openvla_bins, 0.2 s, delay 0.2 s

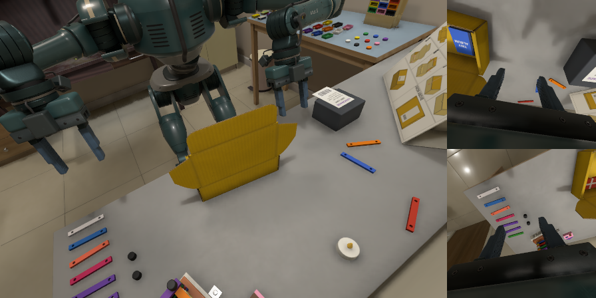R -284 22 420, 21 82 54, 92 -35 18, 62. L 195 -116 590, 27 86 43, 91 -37 18, 60. Base. Camera 1198, -14 -68 -72

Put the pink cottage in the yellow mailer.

128 128 128 128 128 128 144 128 128 128 128 128 128 139 142 115 147
